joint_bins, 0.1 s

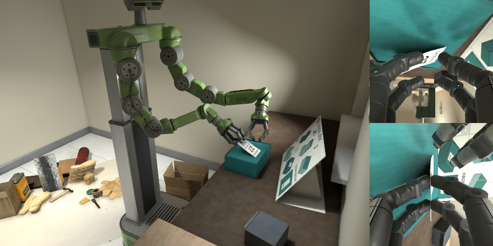R joints -49 -2 22 83 -27 -80 83, 550 79 143, 86 -8 -51, 51 -5 86, 0, tips 18 -6 146, 18 5 146, -18 4 146, -18 -7 146. L joints 10 24 27 48 85 -123 -134, 622 128 147, 8 -67 -74, 99 12 0, 17, tips 18 16 147, 18 -18 147, -18 -17 147, -18 17 147. Torso joints 749. Base. Camera 868 -1072 768, -45 80 -40, 88 47 -5

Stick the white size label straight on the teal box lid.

129 129 129 126 136 124 127 0 128 128 128 128 128 128 128 128 128 128 128 128 123 130 124 127 123 136 125 28 128 128 128 128 128 128 128 127 128 128 128 128 128 128 128 128
